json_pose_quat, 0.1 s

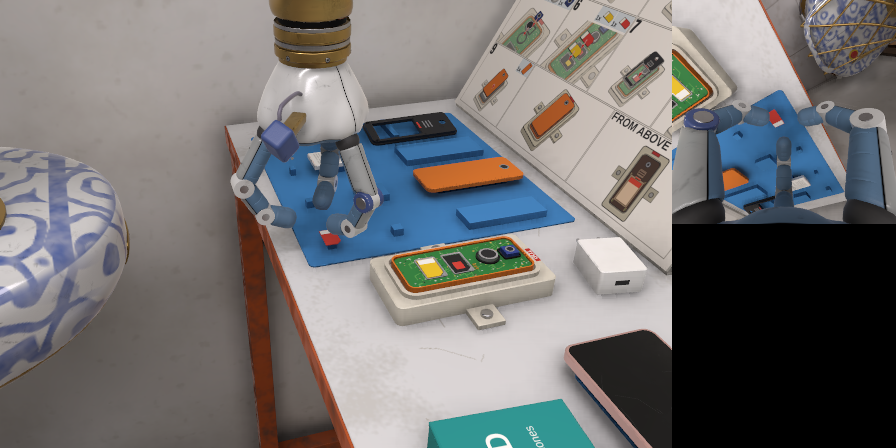R 390 -54 29, -2 -1 -100, -43 90 0, 35, tips 0 -26 132, 22 12 132, -22 12 132. Camera 228 -538 337, 30 80 -52, 93 -36 -1
{"arm": {"position": [0.390, -0.054, 0.029], "rotation": [0.009, 0.222, -0.975, 0.003], "gripper": 0.035, "thumb": [0.000, -0.026, 0.132], "index": [0.022, 0.012, 0.132], "middle": [-0.022, 0.012, 0.132]}}

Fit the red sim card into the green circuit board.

{"arm": {"position": [0.390, -0.054, 0.028], "rotation": [0.005, 0.221, -0.975, 0.000], "index": [0.021, 0.012, 0.132], "middle": [-0.021, 0.013, 0.133]}}
